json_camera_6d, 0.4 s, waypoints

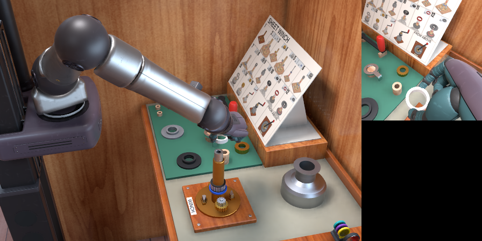R 117 42 1244, -20 51 83, 86 -32 40, 24, tips 15 19 124, 15 70 125, 6 45 63, -10 43 56, -22 41 51. Base. Camera 954, -3 -82 -57
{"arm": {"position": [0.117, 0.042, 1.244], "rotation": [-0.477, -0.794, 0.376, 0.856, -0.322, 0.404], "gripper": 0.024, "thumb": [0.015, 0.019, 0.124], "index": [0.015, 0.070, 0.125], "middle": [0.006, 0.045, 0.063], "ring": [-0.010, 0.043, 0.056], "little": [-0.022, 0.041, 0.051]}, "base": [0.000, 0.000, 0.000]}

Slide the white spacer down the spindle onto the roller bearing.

{"arm": {"position": [0.102, 0.064, 1.165], "rotation": [-0.477, -0.795, 0.374, 0.855, -0.321, 0.408], "gripper": 0.009, "thumb": [0.016, 0.031, 0.122], "index": [0.016, 0.059, 0.123], "middle": [0.006, 0.045, 0.063], "ring": [-0.010, 0.043, 0.056], "little": [-0.021, 0.041, 0.051]}, "base": [0.000, 0.000, 0.000]}
